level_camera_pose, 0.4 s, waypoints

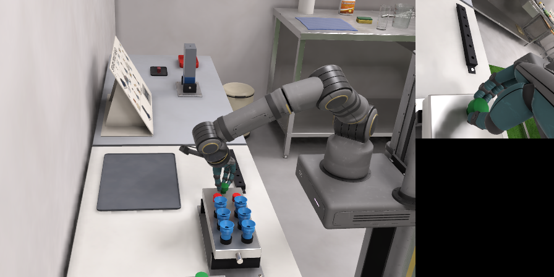R 81 712 1141, 0 100 0, 61 0 79, 18, tips 12 22 104, 20 51 104, 7 55 105. Base. Camera 812, 2 45 89, 100 -5 0
R520678535500600500561500579018t500500500i500500500m500500500 B500500500

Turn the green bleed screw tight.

R520678535500600500561500579005t500499500i500501500
